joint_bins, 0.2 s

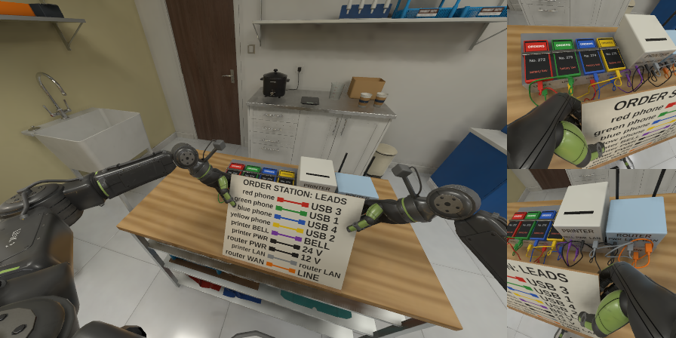R joints 44 51 -36 104 83 -80 61, 458 -171 185, -38 66 -65, 87 0 -50, 31, tips 15 21 124, 20 67 125, 5 66 125, -13 66 122, -28 69 110. L joints 66 62 -69 104 96 -63 58, 455 184 180, -39 -63 -67, -87 0 50, 31, tips 15 -21 124, 21 -68 126, 4 -66 125, -12 -64 121, -29 -68 110. Torso joints 469. Base. Head 16 39. Camera 106 23 629, 75 21 -63, 27 -96 0

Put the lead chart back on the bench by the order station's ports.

128 128 128 128 128 128 128 155 128 130 129 128 134 128 128 133 128 128 132 128 128 131 128 128 128 128 128 128 128 128 152 128 126 129 128 125 128 128 124 128 128 124 128 128 123 128 128 128 128 128 128 128
